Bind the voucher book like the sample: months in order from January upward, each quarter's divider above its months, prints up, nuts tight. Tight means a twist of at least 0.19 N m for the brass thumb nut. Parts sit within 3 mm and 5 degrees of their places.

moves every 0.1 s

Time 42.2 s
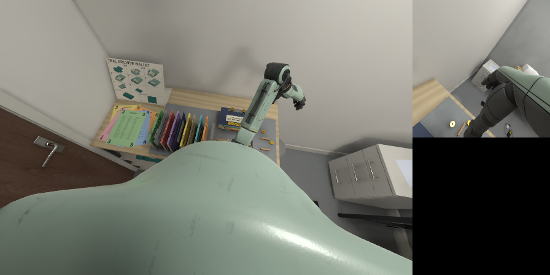C564 R605652375506600507600494502115t519487648i527625649m505626650r484626645e537645303

hold
B499500503
B495500512
B490500524
R498499499 B485500536
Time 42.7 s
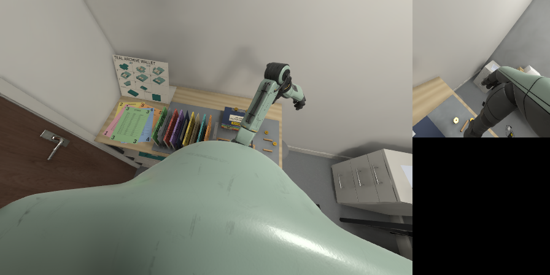C564 R605652375506600507600494502115t519487648i527625649m505626650r484626645e537645303

B482499545
R498499499 B479499553
B477499557
R500500501 B476499559
B475499560
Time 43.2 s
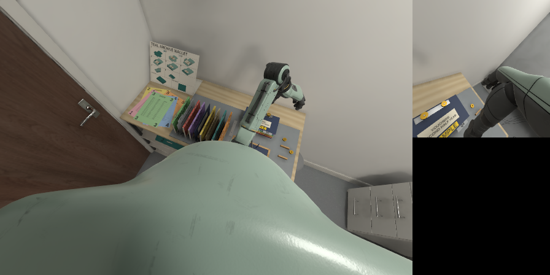C564 R605652375506600507600494502115t519487648i527625649m505626650r484626645e538645304

B476499558
B478499554
B481499547
R501501500 B485499538
B489499527
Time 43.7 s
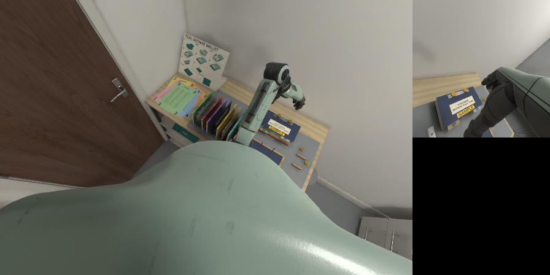C564 R605651375507600507600493502115t519487648i527625649m505626650r484626645e537645304

B494500514
R502500500
hold
hold
hold
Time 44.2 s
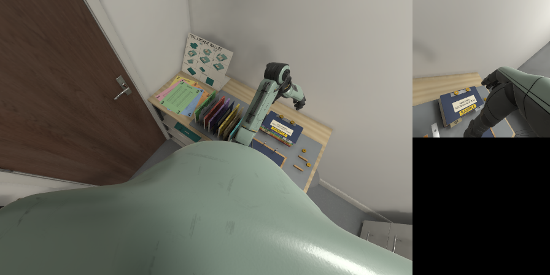C564 R605652375506600507600494502115t519487648i527625649m505626650r484626645e536645303

hold
hold
Ri499500500m500496500
Ri497500500m500472496r500482501
Ri494500500m501440475r500449490
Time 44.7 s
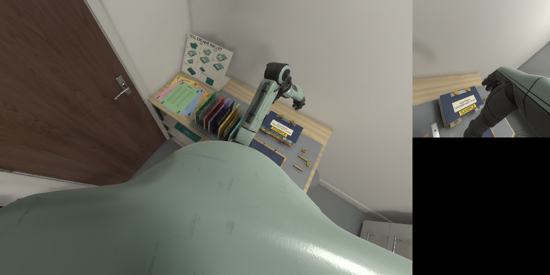C564 R605652375506600507600494502109t519487648i525625649m505606648r484614646e536645303

Ri494500499m502439453r502427457
Rm502462450r503445438
Rm502486470r503477448
hold
Rm500498493
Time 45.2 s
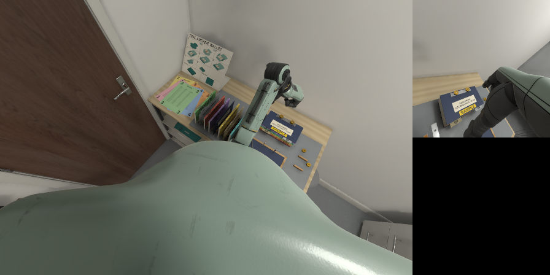C564 R605652375506600507600494502080t520487647i520620650m508553594r487548581e537645304

Rt500501500i499500500m500499495r500500498
R495503502501498496500t500504501i499497500
R488508505502496491500t500507501i500494500
R481513508503494487500t500509501i500491500
R477515510503492485500t500511500i500491499
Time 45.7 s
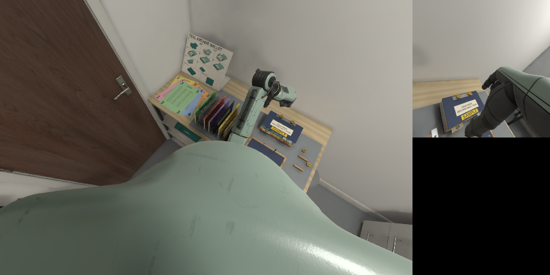C564 R600656378520597511597479508067t520496649i520611650m508552590r487548580e530649299

R476516510503491484500t500511500i500490500
R477515509504491484500t500511500i500490500
R477516508504490484500t500510500i500490500
R477516507504490484500t500511500i500489500
R477515506504490484500t500511500i500489500
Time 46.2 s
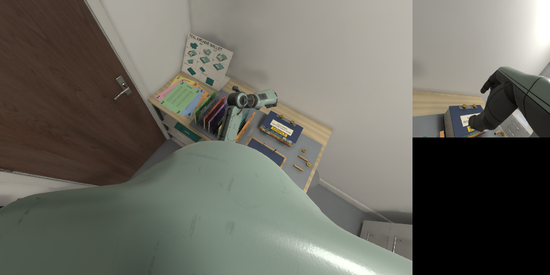C564 R588663383546586523583450523041t520513649i520595650m508552590r487548580e517659283

R478515505504490484500t500510500i500489500
R478514505504489485500t499510500i500489500
R478514505503488486500t500510500i501489500
R479513504503487486500t500510500i501489500
R478512504503487486500t500510500i500494500
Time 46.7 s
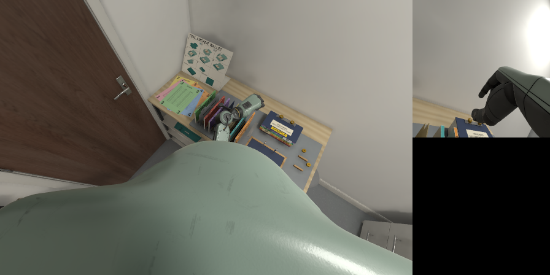C564 R577670386561569539559427535017t519529649i521578650m508552590r487548580e510663267

R477509504502486487500t500510500i500496500
R477507503502485488500t500505498i501492498m500500499r500500499
R479506502501485489500t500500499i500499500m500501500r499500500
R479505502500485489500t500501500i500501500
R480504503499484490500t501505499i501496499m500500499
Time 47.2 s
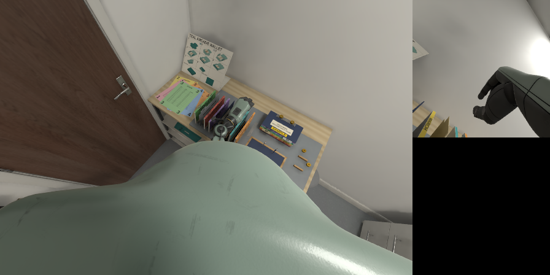C564 R564673389561554558529417547010t520535648i521574650m508553590r486548579e508664255

R481504504498483491500t502517496i503483495m500500496r500500497
R483505504497483492500t500499501i500502501m500499500r501500500
R485505504496483494500t499496502i498508502m500500502
R487504504495482495500m500500502
R488503504495482495500m500500501r500500501
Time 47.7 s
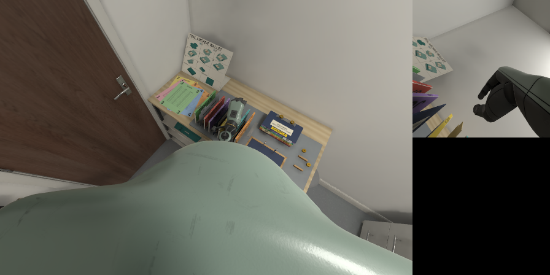C564 R554675392547552571500419559007t520537649i521575650m508553590r487548579e507664249

R488501505495482495500i500501500
R488500505495482495500
R487498505494483495500
R486498505494483495500
R486499506493483494500
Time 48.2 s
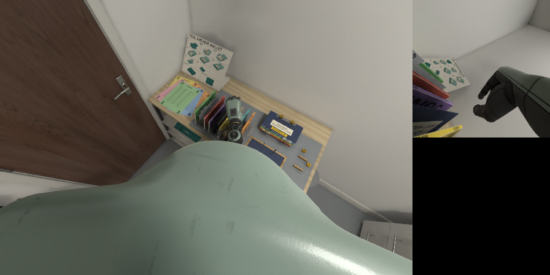C564 R546676395528557578472427563007t520537649i521575650m508552590r487548580e508664252

R485500508492484494500
R485502509490486494500
R485504509488486493500
R485504509487487492500
R485505509487489492500
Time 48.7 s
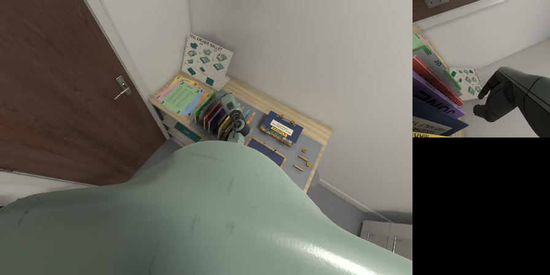C564 R538678399518568571448445565007t520537649i521575650m508552590r487548580e512664262

R484505509486490493500
R483504508486490493500
R482504507485490492500
R482505507485491492500
R482505506485492492500
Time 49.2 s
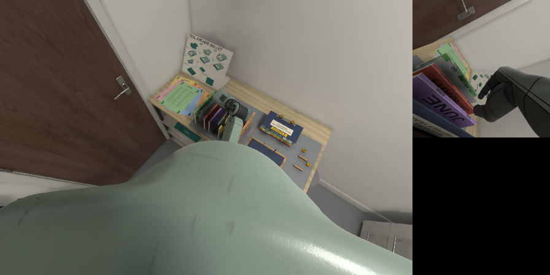C564 R527682402518583552428475565007t520537649i521575650m508552590r487548580e516661275

R481507505484492492500
R481510505485493493500
R482513505486494493500
R488517503490496495500
R494519501495498498500
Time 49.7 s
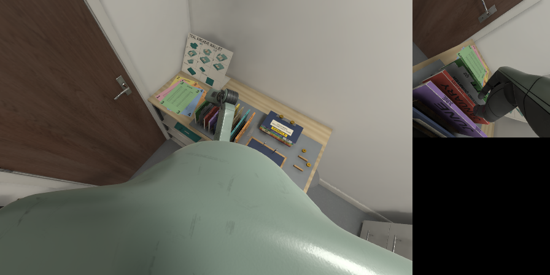C564 R519690404525591533420500560007t519537649i521575650m508552590r487548580e516657288

R498514500
R500505500
hold
hold
R501508501
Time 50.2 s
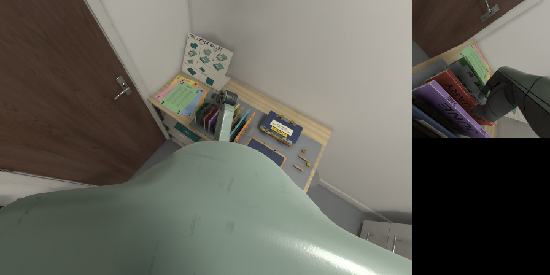C564 R519692404524591533420500560007t519537649i521575650m508552590r487548580e515657289

R502515502
R502517501
R501513500
R500508500
hold
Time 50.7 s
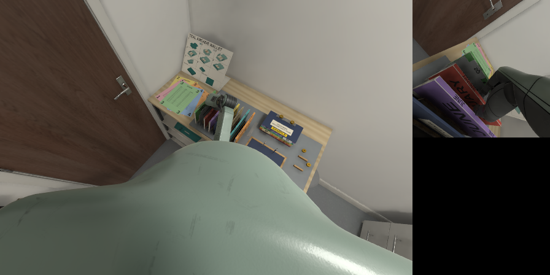C564 R520700404524591533420500560007t519537649i521575650m508552590r487548580e515657288

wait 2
Rt500504500i500497500
Rt500505500i500496500
Rt500505500i500495500
Rt500505500i501495500
Rt500504500i501495500
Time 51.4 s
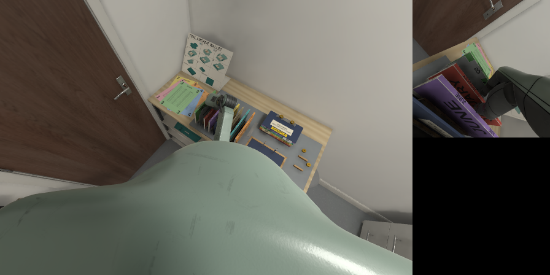C564 R520700404524591533420500560000t519543649i521570650m508552590r487548580e515657288

Rt500500499i500498500
Rt501512496i502488496m500500498r500500498
Rt503524490i504477489m500499496r500500496
Rt504533485i506469484
Ri506470485m500500496r500500496
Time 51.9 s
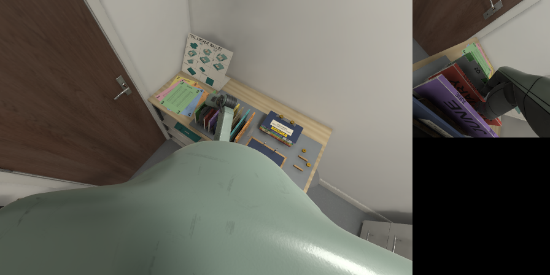C564 R520700404524591533420500560000t520545648i522567649m508552586r487548576e515657288

R500491500t504531486m500500496r500500497
R500477500m500500496r500500497
R500461500m500500496r500501497
R500451499
R500446500m500500496r500501497
